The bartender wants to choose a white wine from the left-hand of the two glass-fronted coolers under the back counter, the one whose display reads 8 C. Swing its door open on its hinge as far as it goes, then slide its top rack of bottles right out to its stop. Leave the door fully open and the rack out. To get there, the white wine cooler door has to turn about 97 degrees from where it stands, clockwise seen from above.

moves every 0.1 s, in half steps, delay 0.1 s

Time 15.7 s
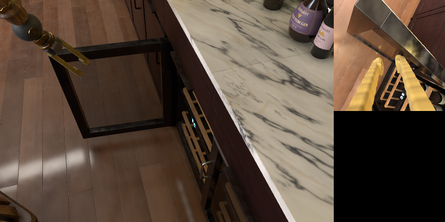C550 R400713501530588537551452572035

R486498535504500500500
R490498530504500500500
R493500522
R495500510503500501500
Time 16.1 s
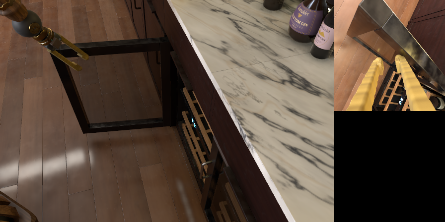C550 R398713507529587539551451571034

hold
hold
R508500482501500497500
R517500455503504497504
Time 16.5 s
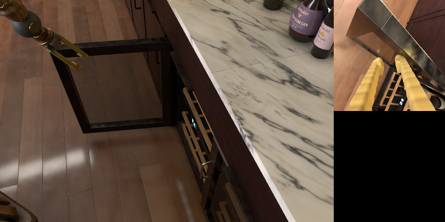C550 R398713506530587540552450569035

R530500433505508496500
R543498423506512493505
R558500424508514493500
R572502431507514491507
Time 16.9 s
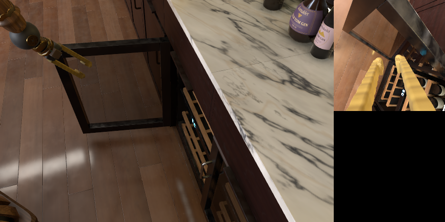C550 R408713490536583542555444562040

R585502443507514491500
R592502456507514491500
R598504464507514491500
R600504470507516491503
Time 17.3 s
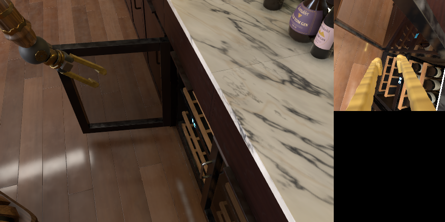C550 R428714480545578543558438553042

R601504474505516492500
R601504472505514490500
R601504472506514489500
R599504473506514489504
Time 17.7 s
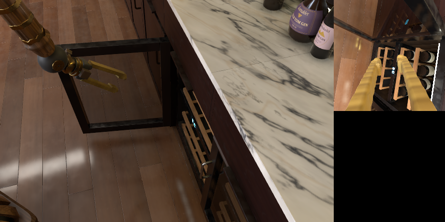C550 R450715474554573541559432544045

R600506476506514489500
R600506476506514489500
R601510478505516490500
R600512483504516488504
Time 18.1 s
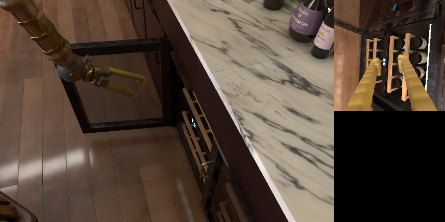C550 R472717468563568538558426534049

R599518485506516487500
R597522490506514487500
R594528498504514488500
R592532505504516488504
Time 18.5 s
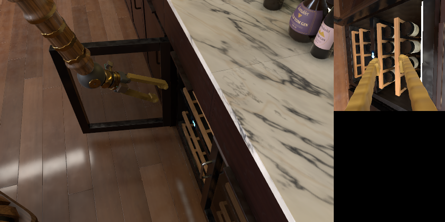C550 R494722466572561534556421526053

R587536514504514488500
R580542518504514488500
R577544522504514488500
R573544523504512488500
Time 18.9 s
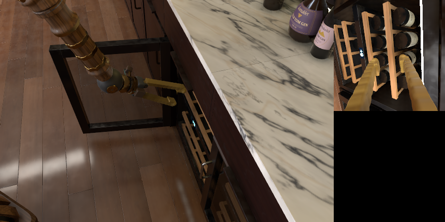C550 R513731469579555527552416518057

R571542522503510490500
R566540522502508493503
R560536522
R552532518501500497489
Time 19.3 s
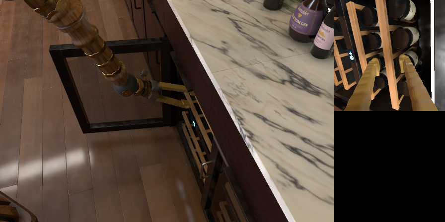C550 R528740473583551523549414514057

R539524513
R525518510
R514508508
hold
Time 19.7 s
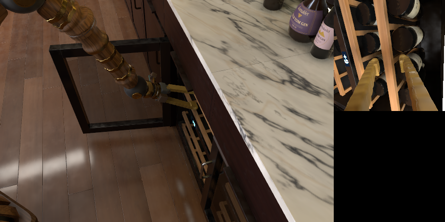C550 R535744475583550523548413514050

hold
R498498501500500500460
R500500500500500500460
R500500500500500500460
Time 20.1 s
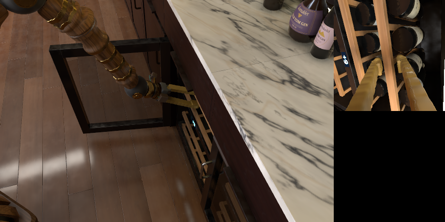C550 R535744475583550523548413514034

R500498500500500500466
R500496500
hold
hold
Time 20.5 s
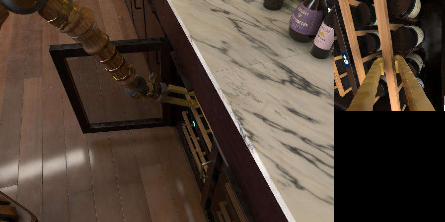C550 R535744475583550523548414514027

hold
hold
hold
hold
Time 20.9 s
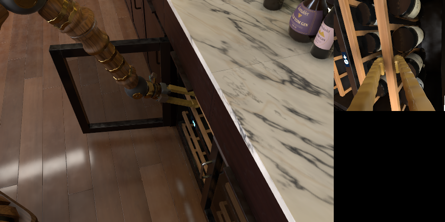C550 R535744475583550523548414514026

R483498496
R462498489
R435498482
R419498478
R411498474
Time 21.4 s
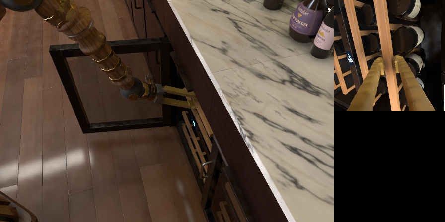C550 R526744473583550524548413514026

R406498474
R406498474
R406498474
R406498474
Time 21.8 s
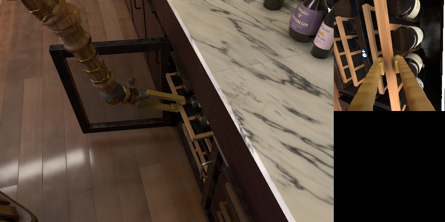C550 R507744467584549524547413513026

R406498474
R406498474
R406498474
R411498474
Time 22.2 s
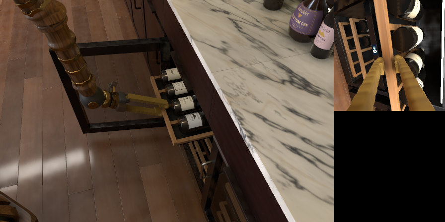C550 R488744462584549524547413513026

R419498478
R428498481
R438498483
R450498487
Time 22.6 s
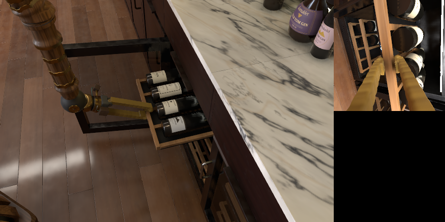C550 R472744457584549524547413513027

R462498491
R476498494
hold
hold
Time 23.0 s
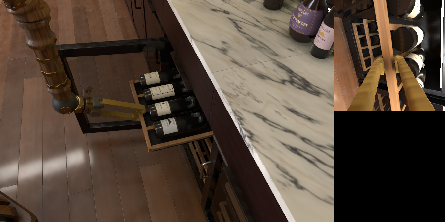C550 R467744456584550523548413514027

R486498497501500502532
hold
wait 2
R491500499500500500500
R500500500
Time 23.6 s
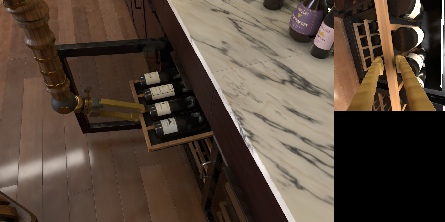C550 R466744456583550524548413514042

hold
hold
R488492496
R469480491
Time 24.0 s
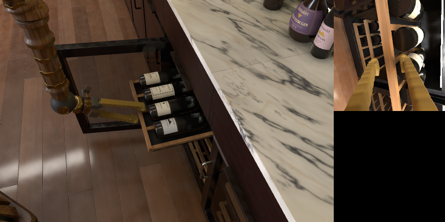C550 R465744456583550524548413514059

R452466486500500504500
R440452483496500512500
R442444484494500517500
R454442486492500524500
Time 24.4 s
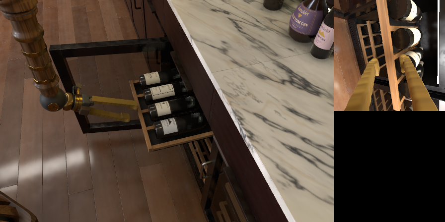C550 R454735453581555523552416515059

R463442488492502529500
R470444490491502531500
R476450492491500531500
R481458495493500526500
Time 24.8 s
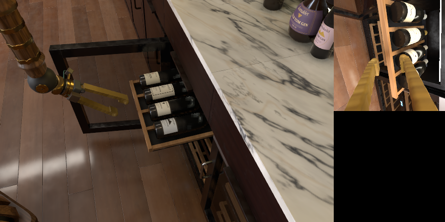C550 R446723450568571519568429519059

R488470496495500519500
R496486500
hold
R500500500
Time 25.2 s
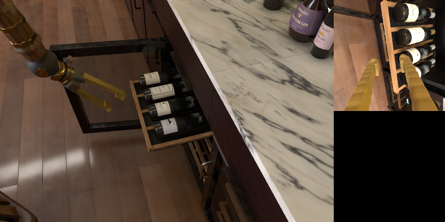C550 R444718450560579517576438521059

hold
hold
hold
hold
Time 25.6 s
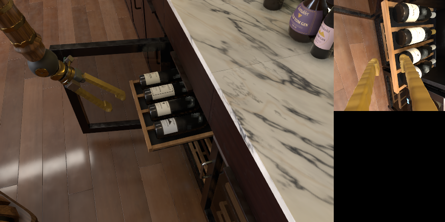C550 R444718450560579517576438521059

hold
hold
hold
hold
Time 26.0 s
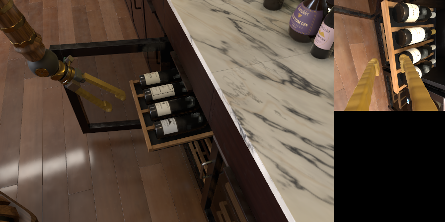C550 R444718450560579517576438521059

done
